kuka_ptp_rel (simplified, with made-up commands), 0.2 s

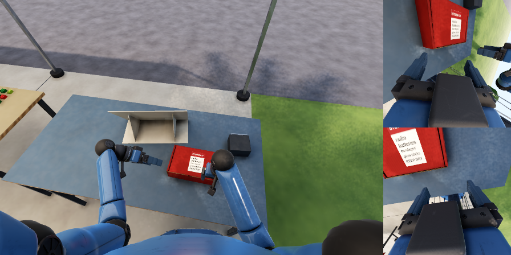R joints -22 -8 119 -1 -108 33, 370 -104 971, 6 0 -100, -20 -98 -1, 94. L joints 19 4 94 48 -108 -27, 448 178 976, 3 -74 -67, -34 -64 69, 94. Torso joints 814. Base. Head 0 54. Camera 105 0 1731, 59 0 -81, 0 -100 0

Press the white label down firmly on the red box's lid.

R: PTP_REL {A1 0.01, A2 0.06, A3 -0.07, A4 0.02, A5 -0.04, A6 -0.01}
L: PTP_REL {A1 -0.03, A2 0.14, A3 -0.20, A4 -0.01, A5 0.03, A6 0.01}
